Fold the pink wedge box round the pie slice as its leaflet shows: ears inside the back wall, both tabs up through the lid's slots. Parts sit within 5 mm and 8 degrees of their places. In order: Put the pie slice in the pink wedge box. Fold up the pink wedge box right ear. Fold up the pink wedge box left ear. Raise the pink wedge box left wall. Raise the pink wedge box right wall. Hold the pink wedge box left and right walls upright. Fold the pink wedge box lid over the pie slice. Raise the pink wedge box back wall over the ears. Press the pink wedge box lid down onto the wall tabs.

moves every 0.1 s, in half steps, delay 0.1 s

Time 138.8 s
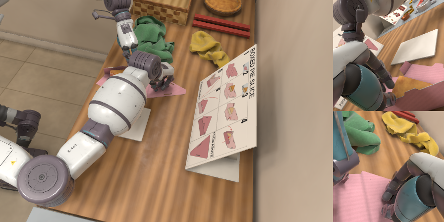C555 R516710423495600502573502568006t521544653i529571654m506571653e446668303 L486696440519595475462531587008t522454652i530426655m506425654e395652563

hold
R500504500500498500500t501502500 L504504498t500501500
R500472500500494500500t501499500i500502501m500502501 Lt500502501
R480448486503494497500t501496501i500504501m500503501
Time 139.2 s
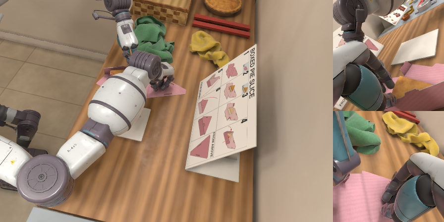C555 R516709422495600502572502569005t521546653i529571654m506572654e446667303 L486697440519595475462531587009t522455652i530426655m506425654e395652563

R442438465505496491500t500495501 L500502500t499503501
R408460443507498487500 L506494497503498503500t498504501
R393478435508498486500t500498500 L520478494509496508500t498505501
R386494440509500484500 L549478489517496516500t499504501
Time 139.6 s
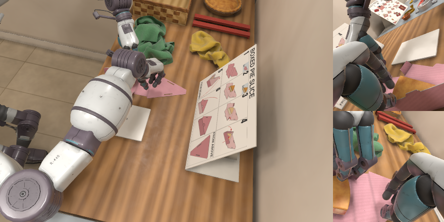C555 R503699415503600505570494571012t521542654i529574655m506575655e441664292 L487696439518595476461529587012t521458653i530426655m506425654e396652563

R381502454511500480500 L584494483529498527500e605456423
R385514479512500476500 L604518474532500533500t500499500e626460399
R397530507515502473500e455548455 L602536464528502526500e620476393
R424550522512502478500 L581562464519500518500e591500412
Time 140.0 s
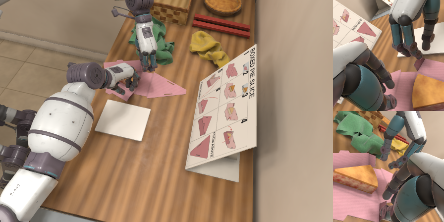C555 R481699408519597513568477569013t521541653i529574655m506575655e425667273 L503695436499600493457506590013t521459654i530426655m506425654e414644549

R465556522 L561570467510500507500
R496538513 L539562476
R500526506 L517556488
L506538497
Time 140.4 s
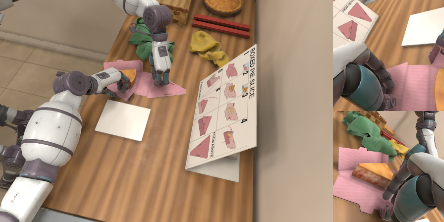C555 R474708412526595517567469568012t521542653i529574655m506575655e423677271 L514709430493600499457498590012t521458654i530426655m506425654e429647535

R500506500500500500500 L500524500
Li500499500
Rt501498501
Rt501497501 Lt501500499i500498500m500498501
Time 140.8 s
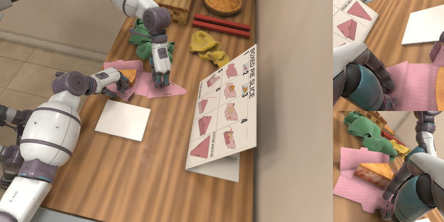C555 R473708411527595517567469568012t521542653i529574655m506575655e422678271 L514709430495600499457498590012t521459654i530427654m506427654e429649534

R509504505
R516504515 Lt501499500
R520504519 Li500497501
R516504515t500498500 Lt501495499i500501500m500499501
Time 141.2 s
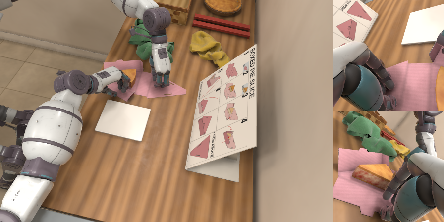C555 R475708413526595517567469568014t521541654i529574655m506575655e424678272 L514709430495600500457498590012t521459653i530427654m506427653e429649534

R510502510 Lt501490498i500504499m500501500
R510496507t501502499 Lt501489497i500505499m500502500
R510486507t501504499 Lt501490498
R509476508t501507499 Lt501493498i500501500
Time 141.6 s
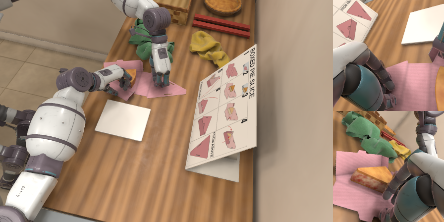C555 R476707415526595517567470568020t521534654i529574655m506575655e426677274 L514709430495600500457498590006t521455652i530430653m506428653e429649534

R510470512t501509498 Lt500498500i500499501m500499501
R513468518t501511498 Lt500501500i500498501
R519470523t502512497 Li500497501m500498501
R521476528t502513497 Lt500502501i500496501
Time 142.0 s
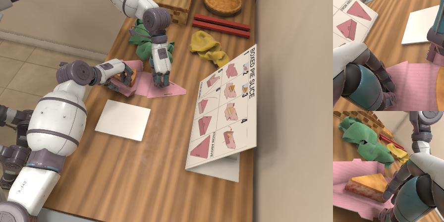C555 R477701417526595517567470568020t520534654i529574655m506575655e428675276 L514709430495600500457498590003t522454652i530431653m506428653e429649534

R524482530t502514497 Lt500502501
R525492532t502512498 Lt500503501
R524498530 Li500496501
R521500528t500503499 Lt500504501
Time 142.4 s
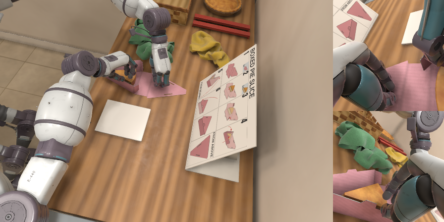C555 R481697423526595517567470568007t523547652i529574655m506575655e433672282 L514709430495600499457498590004t522453652i530430653m506428653e429649535

R515500519t499500500
R509502511t499500500
Rt500502500
Rt501502499
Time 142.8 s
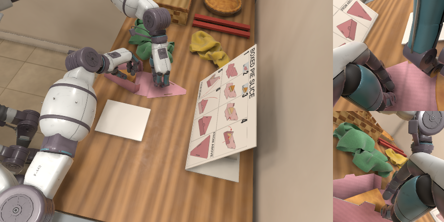C555 R483696426526595517567470568011t521543653i529574655m506575655e436672286 L514709430495600499457498590004t522454652i529430653m506428653e429649534

Lt500504501
R497496503497498497500t501500499i500503500m500503500
R483480506491494492500t501496500i500506500m500506500e507470501
R458474515481484485500t501490500i500509500m500509500
R434484526468474478500t500487501i500511500m500511500
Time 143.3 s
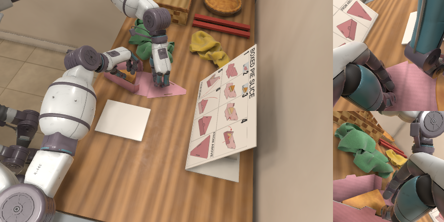C555 R481695426528595515565470570015t521542652i529577655m506577655e436670286 L514709430495600499457498590004t522454652i529430653m506428653e429649535

R419500536458468474500t500486501i500511500m500511500
R416506539455466472500t500487500i500511500m500511500
R416508539455466472500t500488500i500511500m500511500
R416508536455466472500t500488500i500511500m500511500
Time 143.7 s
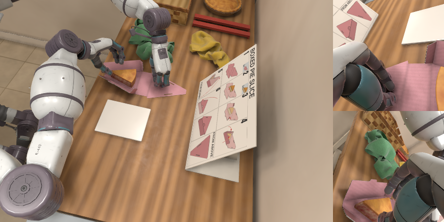C555 R467693432544590498544480588044t522526653i529590655m506591655e443660295 L514709430495600499457498590004t522454652i529430653m506428653e429649534

R420520532460468473500t500488500i500511500m500511500
R429542529465472478500t500491500i500509500m500509500
R445560520476480485500t500494500
R471566511
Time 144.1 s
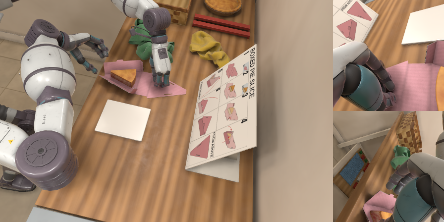C555 R451697438563577486521500598072t521512653i530604655m506604655e450650311 L514709430495600499457499590004t522454652i529430653m506428653e429649534

R499554501497498500500
R524530495
R539510493
R545504493
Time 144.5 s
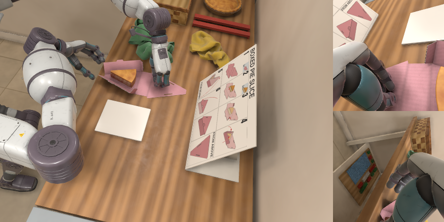C555 R449707439566574485517505598077t521509653i530606655m506607655e452655315 L514709430495600499457499590004t522454652i529430653m506428653e429649535

R545502493
R546502492
R538502495
hold
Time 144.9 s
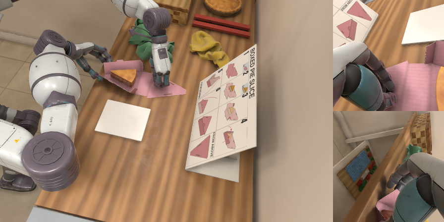C555 R457707437565574485517505598077t521509653i530606655m506607655e450655310 L514709430495600499457499590004t522454652i529430653m506428653e429649535

hold
R503502500
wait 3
R506504500
hold
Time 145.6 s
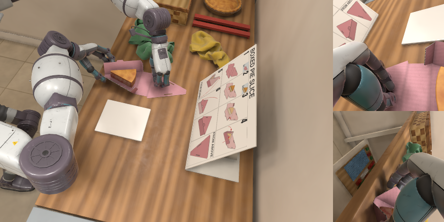C555 R460707437565574485517505598077t521509653i530606655m506607655e449655309 L514709430495600499457499590004t522454652i529430653m506428653e429649535

hold
hold
R503502503497500500500t500504500i500497500m500496500e503478508 L500502500i500496501m500497501
R503500503493500502500t500508500i500494500m500493500e505460518 L503482500t500505501i500495501
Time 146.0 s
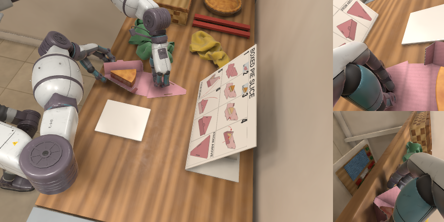C555 R460707437565574485517505598077t521509653i530606655m506607655e449655309 L514709430495600499457499590004t522454652i529430653m506428653e429649535

R504498504493500502500t500511500i500491500m500490500e505452518 L518456495504496496500t500505501i500495501m500496501
R500498503493500502500t500505500i500489500m500489500e503456517 L537442493510490490500e512452478
R500496503493500502500t500496500i500489500m500489500 L558454486516482483500e520444464
R501496501493500502500t500500499i500501500m500501500 L575476485519476477500t500501500e527450454
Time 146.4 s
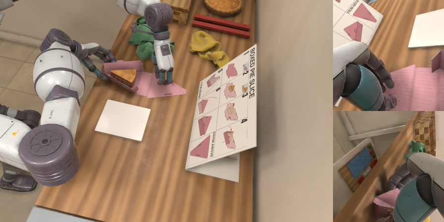C555 R461707438565574482517510598060t522517653i530597655m506597655e450647312 L518703429497600502454497589014t522459653i530425654m506424654e431644532

R503500503493500502500t500503500i500503500 L583492482522474474500e532454442
R503500503493500502500t500509499i500500499m500501499 L587496483522474474500e533454435
L584498483522476474500
R500500500t500505500 L577508485520478475500
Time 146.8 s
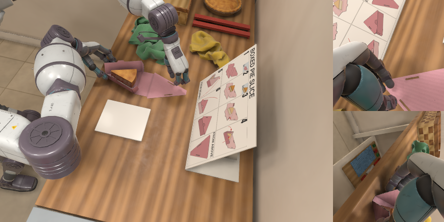C555 R461707438564573478517515597058t522518653i530595655m506597655e451643315 L534699427511598517438493579015t522460653i529424654m506424654e437634521

Rt500503500i500498500m500497500 L555530488514484483500
Rt500503500m500497500 L534550493
L514554500503498497500e510516487
Rt499503500i500498500m500497500 L503540503e505510494
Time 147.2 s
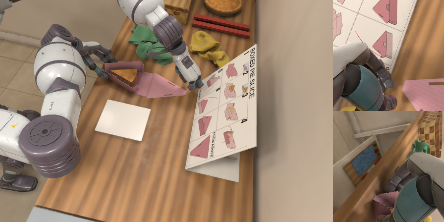C555 R461707438564573477517515597050t522523653i529592654m506594654e451643316 L547704424518594528429493570015t522460653i529424654m506424654e442634511

L499518501
Rt500503500i500498500
Rt500503500i500498500m500497500
L500506500
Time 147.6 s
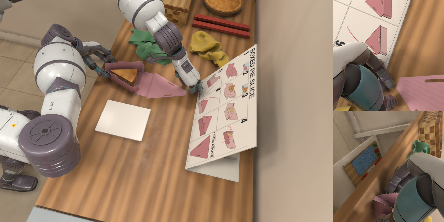C555 R461707438564573477517515597046t521525653i529590654m506592654e451643316 L547709425519594529429493570015t522460653i529424654m506424654e443635510

Rt500503500i500498500
Rt500503499m500497499 Li501498501
R500500500t500504499i500498500
hold
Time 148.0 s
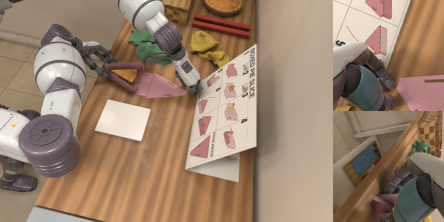C555 R461707438564573477517515597042t522527653i529588654m506590654e451643316 L547709425519594529429493570015t522460653i529425654m506424654e443635510

R499498499t500502500
Rm500498500
R500500500 Li501497500
Li501497501
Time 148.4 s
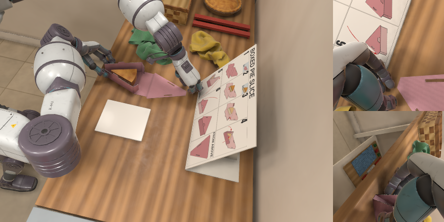C555 R461706438564573477517515597038t522529653i529586654m506588654e451643316 L547708425519594529429493570015t522460653i530425654m506424654e443635510

hold
Rt500499500
Ri500504500 Li500497501
hold
hold
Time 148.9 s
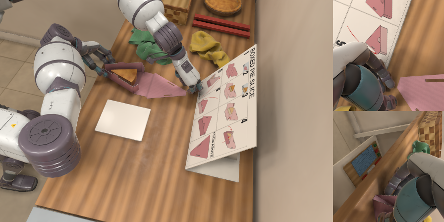C555 R461706438564573477517515597039t522528653i529587654m506588654e451643316 L547708425519594529429493570015t522460653i530425655m506424654e443635510

Ri500504500 Li500496501
Rt500501500
Ri500504500
Ri500504500
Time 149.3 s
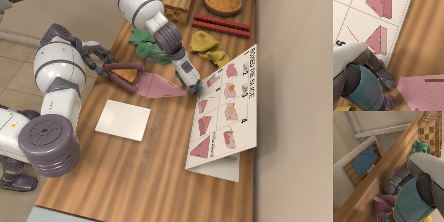C555 R461706438564573477517515597042t522527653i529592654m506588654e451643316 L547708425519594529429493570015t522460653i530425655m506424654e443635510

hold
Ri500504500
Ri500504500 Li501495501
hold
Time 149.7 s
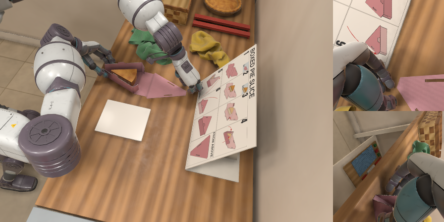C555 R461706438564573477517515597044t522528653i529596654m506588654e451643316 L547708425519594529429493570015t522460653i530425655m506424654e443635510

Ri500504500
Ri500504500
L494506497500504500500
L483504492500506500500
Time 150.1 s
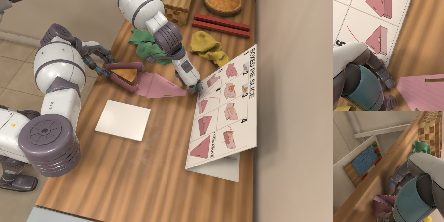C555 R461706438564573477517515597046t522528653i530601654m506588654e451643316 L547708425519594529429493570015t522460653i530424654m506424654e443635510

L478504491501508501500
L481506496
L489502500
L494494500i500500501
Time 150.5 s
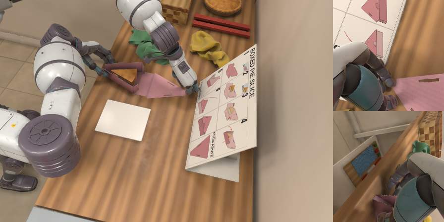C555 R461706438564573477517515597047t522528653i530603654m506588654e451643316 L544708424521594528432493573017t522460653i530421655m506424654e442635512

L497480500i500501500
L496460502500500500500i500503499
L489444503i500503499e490472507
L482432505499500501500e486460509
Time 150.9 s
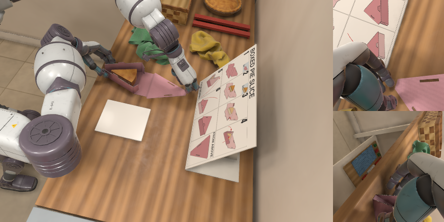C555 R461706438564573477517515597047t522528653i530603654m506587654e451643316 L543704424521594528432493573017t522460653i530421655m506424654e441633513

L475424506497500503500
L465422508495498506500
L455422513493498507500
L442424514493498510500e467470538
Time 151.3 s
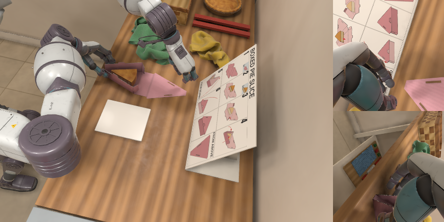C555 R461706438564573477517515597047t522528653i530603654m506587654e451643316 L539692425520594527432493573016t522460653i530423655m506424654e437626517

L433432519490498513500e462470544
L424442519489498514500e459480549
L419456522488498516500e456492555
L413466522486500515500e455498557
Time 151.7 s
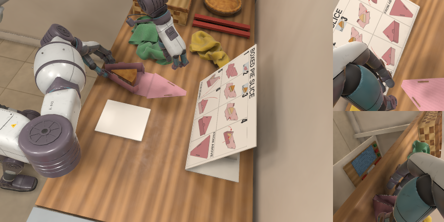C555 R461706438564573478517515597047t522528653i530603654m506587654e451643316 L524675428512597521432493573016t522460653i530423655m506424654e430620526

L410480523489500514500e455500554
L410490520492498512500e453500552
L410502520e455502548
L411512521e453506550
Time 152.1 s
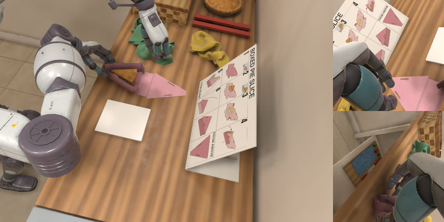C555 R461706438564573477517515597047t522528653i530603654m506587654e451643316 L506670432505599513432494573016t522460653i530423655m506424654e420620537

L416522520e456512547
L425526515e462514541
L440528512e470510529
L458524507
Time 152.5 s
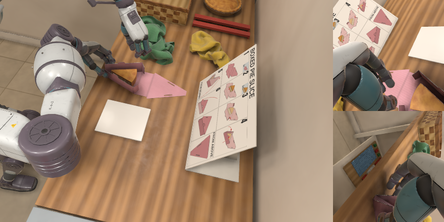C555 R461706438564573477517515597047t522528653i530603654m506587654e451643316 L489674436504599513431494572016t522460653i530423655m506424654e411622546

L490508502
L530486495
L565470487
L584470480e545486455
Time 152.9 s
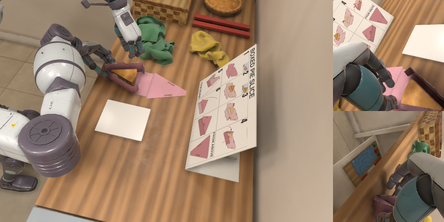C555 R461706438564573477517515597047t522528653i530603654m506587654e451643316 L486675437503599513431493572016t522460653i530423655m506424654e410623548

L594478479e548484449
L596488480501500499500e549492448
L591498479503500494500e548494446
L584508480507502490500
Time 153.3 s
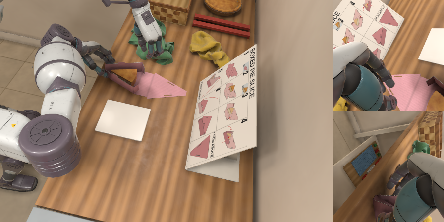C555 R461706438564573477517515597047t522528653i530603654m506587654e451643316 L504670433503599513432492573016t522460653i530423655m506424654e420620538

L583506479511502486500
L591494476514502483500e545486435
L595486474514502483500e543482431
L591486476514502483500e538488437
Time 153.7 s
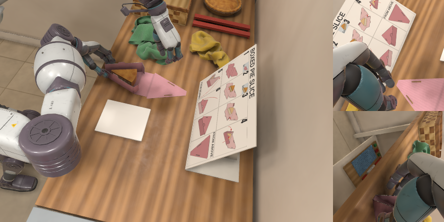C555 R461706438564573477517516597047t522528653i530603654m506587654e451643316 L522671429510598519432493573016t522460653i530423655m506424654e429619526

L566494482511500488500e527492451
L534498493507500493500e511494477
Le503498494
hold
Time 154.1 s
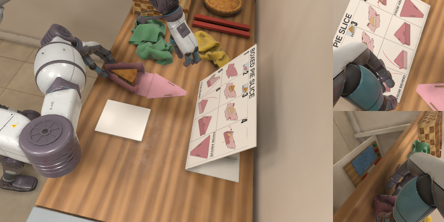C555 R461707438564573477517515597047t522528653i530603654m506587654e451643316 L536669425517595526432492573016t522460653i530423655m506424654e435617515

hold
hold
hold
L499498499
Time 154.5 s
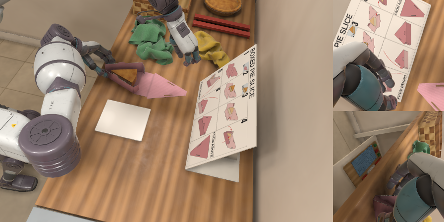C555 R461706438564573477517515597047t522528653i530603654m506587654e451643316 L536669425518595526432493573016t522460653i530423655m506424654e435617516

hold
hold
hold
L511536497
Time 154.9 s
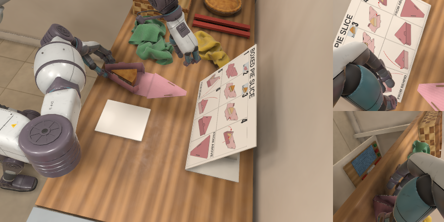C555 R461706438564573477517515597047t522528653i530603654m506587654e451643316 L536668425518595526432493573016t522460653i530423655m506424654e435617516

L522572494501500499500
L532610492503500497500e524542484
L538620489e525544479
L536624490501502496500
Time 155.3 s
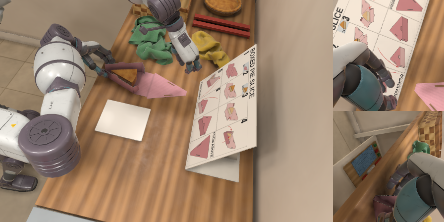C555 R461706438564573477517515597047t522528653i530603654m506587654e451643316 L540681424518594527432493573016t522460653i530423655m506424654e438622514

L532618489501502496500
L521598495e518548487
L508572497e511530491
L501536499
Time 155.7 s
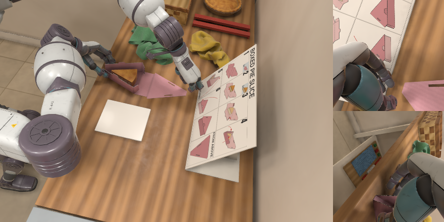C555 R461707438564573477517515597047t522528653i530603654m506587654e451643316 L547704422520594528432493573016t522460653i530423655m506424654e443633510

hold
hold
hold
L487504505
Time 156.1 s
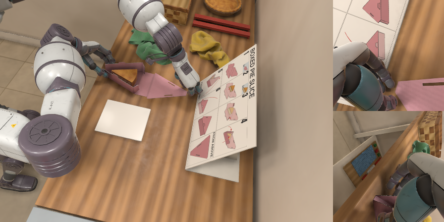C555 R461706438564573477517515597047t522528653i530603654m506587654e451643316 L547708422521594528432494573016t522460653i530424655m506424654e443635509

L479502508
L476502508
L486502506
L492496503i499501499
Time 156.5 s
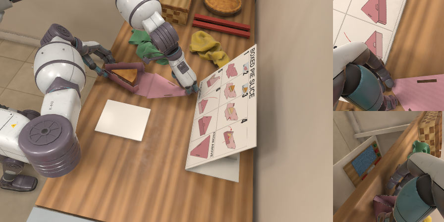C555 R461706438564573477517515597047t522528653i530603654m506587654e451643316 L544708423521594528432494573017t522460653i530422655m506424654e442635512

L496486502i499503499
L496468502
L493450502i500504499e492470503
L486436503
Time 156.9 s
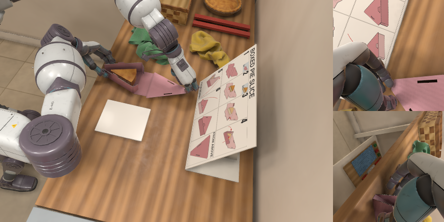C555 R461706438564573477517515597047t522528653i530603654m506587654e451643316 L543704424521594528432494573016t522460653i529422655m506424654e441633513

L477426504499500504500i501504499
L468424508497500506500
L461420512495500506500e474464528
L448424514492498509500e467462535
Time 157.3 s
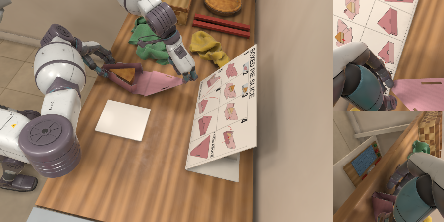C555 R461706438564573477517515597047t522528653i530603654m506587654e451643316 L538689425519594527432493573016t522460653i530424654m506424654e438627516

L437426515492498512500
L427438519490498513500
L423448521489500514500
L417462524488500516500e456494555
